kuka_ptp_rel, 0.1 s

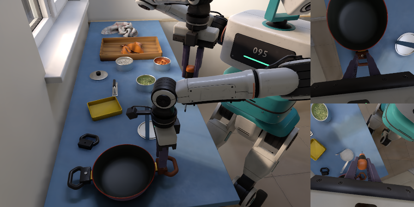R joints 120 40 -84 117 -58 101 -118, 325 -138 264, 0 0 -100, -34 94 0, 28. L joints 106 -9 -121 50 -55 77 18, 544 -42 86, 0 0 -100, -54 -84 0, 30. Torso joints 265. Base. Camera 860 260 660, -53 -57 -63, -74 67 2

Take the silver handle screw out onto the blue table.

R: GRIP(18.4)
L: PTP_REL {A1 -0.51, A2 -0.23, A3 -0.19, A4 -0.38, A5 -0.14, A6 -0.28, A7 -0.09}
